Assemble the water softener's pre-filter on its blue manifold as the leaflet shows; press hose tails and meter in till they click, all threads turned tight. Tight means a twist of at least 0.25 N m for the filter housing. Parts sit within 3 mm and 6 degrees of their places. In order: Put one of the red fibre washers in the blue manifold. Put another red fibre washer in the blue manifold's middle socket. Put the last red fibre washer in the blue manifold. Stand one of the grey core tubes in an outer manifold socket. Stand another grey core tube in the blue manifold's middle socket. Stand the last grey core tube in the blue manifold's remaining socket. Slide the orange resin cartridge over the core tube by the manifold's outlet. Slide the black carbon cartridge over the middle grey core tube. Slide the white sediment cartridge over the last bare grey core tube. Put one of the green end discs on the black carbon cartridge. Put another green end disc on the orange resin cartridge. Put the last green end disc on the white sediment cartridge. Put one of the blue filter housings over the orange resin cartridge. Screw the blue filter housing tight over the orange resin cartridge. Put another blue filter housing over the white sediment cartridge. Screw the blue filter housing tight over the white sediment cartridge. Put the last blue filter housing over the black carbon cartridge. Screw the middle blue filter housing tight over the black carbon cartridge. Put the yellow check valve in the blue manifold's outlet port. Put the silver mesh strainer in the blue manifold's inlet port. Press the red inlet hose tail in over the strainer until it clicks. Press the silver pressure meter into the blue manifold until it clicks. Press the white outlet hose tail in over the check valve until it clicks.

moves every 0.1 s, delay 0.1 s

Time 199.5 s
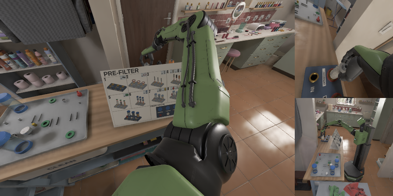C548 R496594419500600501407499537040t514519624i523574625m507575625r490543556e539524346 E451548

Rr500498506
Rm499501500r500499504
Rr500500503
hold
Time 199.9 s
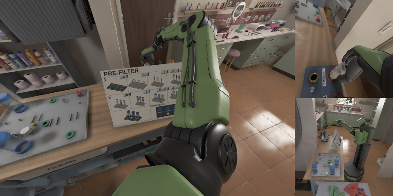C548 R496594419500600501407499537049t515515624i523579625m507579625r490540564e539524346 E451548

hold
R499490499500498500500
R498481498500495500500t500499500i500501500m500501500
R496481493500492501500
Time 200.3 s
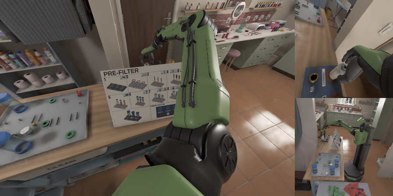C548 R496591419499600501406499535050t515514624i523579625m506580625r490540566e538524346 E451548

R492487488499491501500
R485493482499489500500
R479497477499487500500
R478500476499488500500
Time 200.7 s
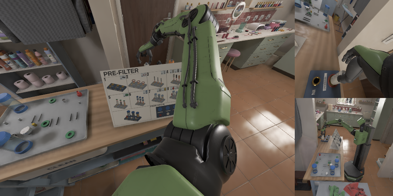C548 R490586412499600500402499518052t514514624i523580625m506580625r490540566e537520345 E451548

R482501480500490499500
R490500488500494500500
hold
hold
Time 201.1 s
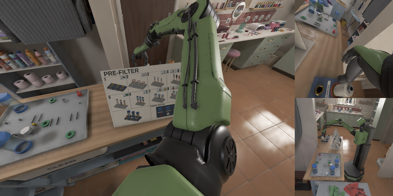C548 R485586406500600500400500509052t515514624i523580625m506580625r490540566e536518344 E451548

hold
hold
B500500504
B500500511
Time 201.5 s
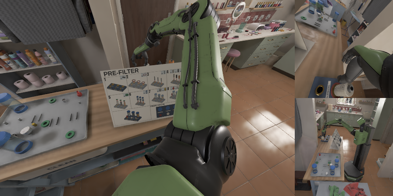C548 R485586406499600499400499509052t514514624i523580625m506580625r490540566e537518344 E451548

B500500521
R498500500 B500500530
B500500538
B500500546
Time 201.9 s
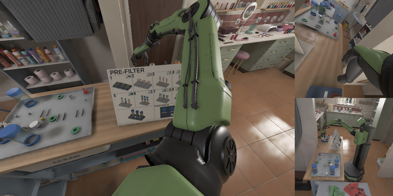C548 R485586406499600499400499509052t514514624i523580625m506580625r490540566e538518344 E451548

R499500499 B500500553
B500500559
B500500565
R499499500 B500500570
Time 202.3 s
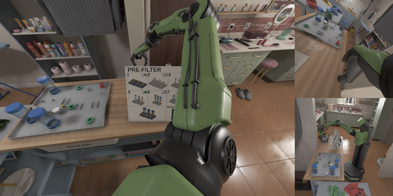C548 R485587406499600499400499509052t514514624i523580625m506580625r490540566e539517343 E451548

B500500575
B500500579
R499500499 B500500582
B500500584
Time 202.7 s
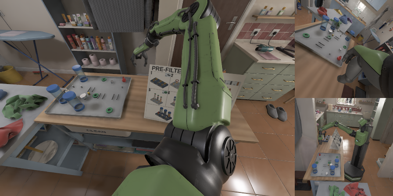C548 R485586406499600499400499509052t514514624i523580625m506580625r490540566e540517343 E451548

B500500585
B500500585
B500500585
B500500583
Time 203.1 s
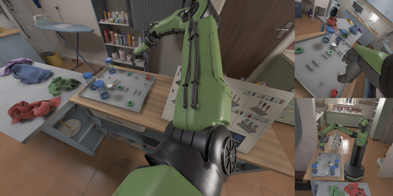C548 R485586406499600499400499509052t514514624i523580625m506580625r490540566e540517343 E451548

B500500580
B500500577
B500500573
B500500568
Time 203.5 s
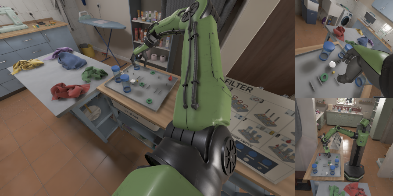C548 R485586406499600499400499509052t514514624i523580625m506580625r490540566e539517343 E451548

B500500562
B500500555
R501499500 B500500548
B500500541
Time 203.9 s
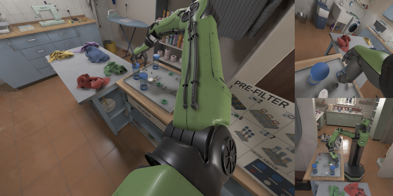C548 R485586406499600499400499509052t514514624i523580625m506580625r490540566e536517344 E451548

R501500500 B500500533
R501500500 B500500525
B500500516
R502500501
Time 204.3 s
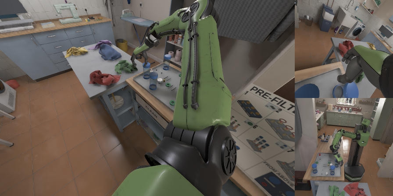C548 R485586406499600499400499509052t514514624i523580625m506580625r490540566e537517344 E451548

hold
R501500500
hold
hold
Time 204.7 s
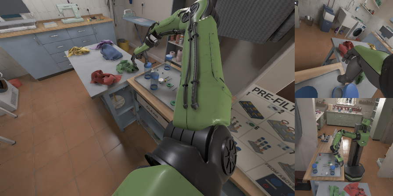C548 R485586406499600499400499509052t514514624i523580625m506580625r490540566e536518344 E451548

R516502503500496500500
R533504506500491500500
R547506507501488501500
R553506506502487501500
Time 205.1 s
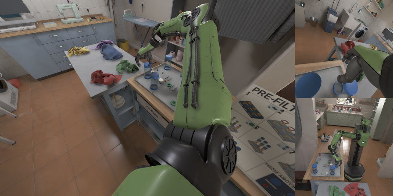C548 R494588408499600500400499501052t514514624i523580625m506580625r490540566e539520345 E451548

R555508504502488501500
R555510502502488500500
R553514498502488499500
R549518494502487499500
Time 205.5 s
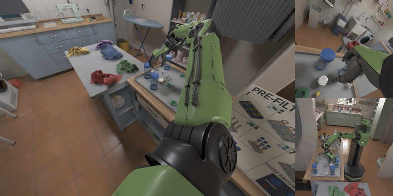C548 R518591409497600503402498483052t514514624i523580625m506580625r490540566e546529346 E451548

R542524487500486499500
R536530482499484498500
R528533478497483498500
R521533478497484498500
